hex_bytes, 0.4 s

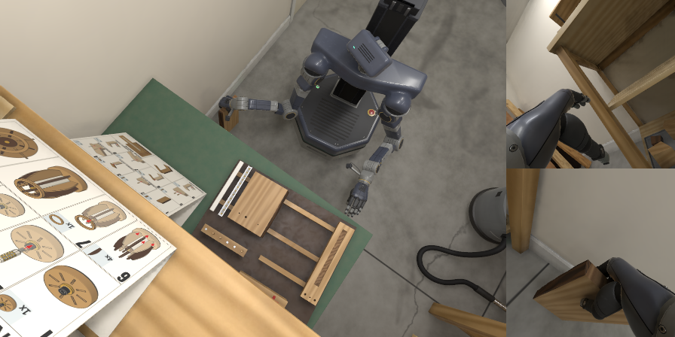R -161 1804 797, 0 100 1, -83 0 56, 22, tips 15 25 124, 21 61 126, 4 61 125, -13 60 122, -27 59 109. L 467 1618 197, -39 58 -72, 28 82 51, 96, tips 15 12 123, 21 -106 124, 4 -106 125, -13 -107 122, -28 -104 102. Base. Camera 2103, 0 97 24, 100 0 0

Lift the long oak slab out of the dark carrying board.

8F25317297A97D04F3EFB800800800800800800800800800800800800800800800800800800800800800000800800800800800800800800800800800800800800800800800800
